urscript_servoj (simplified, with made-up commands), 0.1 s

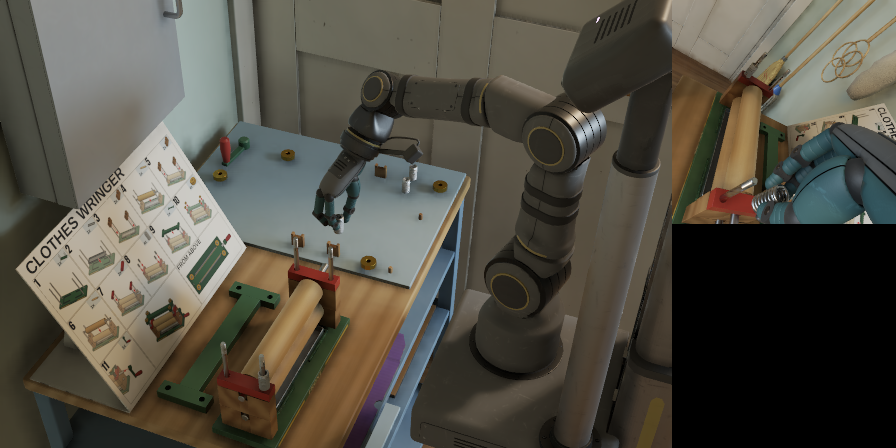R joints 16 -11 -5 121 38 68 -95, 368 -7 232, 0 0 -100, 51 86 0, 10, tips 12 26 104, 18 48 106, 3 48 105. Torso joints 429. Base. Camera -86 1102 1249, 29 -70 -65, -93 -38 -1
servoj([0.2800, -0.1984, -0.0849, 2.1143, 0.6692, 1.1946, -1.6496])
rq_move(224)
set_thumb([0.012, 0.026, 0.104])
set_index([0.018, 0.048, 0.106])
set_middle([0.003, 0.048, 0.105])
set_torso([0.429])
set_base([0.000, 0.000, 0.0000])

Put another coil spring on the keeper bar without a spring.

servoj([0.2464, -0.2175, -0.0393, 2.1450, 0.6897, 1.1352, -1.5915])
rq_move(255)
set_thumb([0.012, 0.031, 0.103])
set_index([0.018, 0.045, 0.104])
set_middle([0.003, 0.047, 0.105])
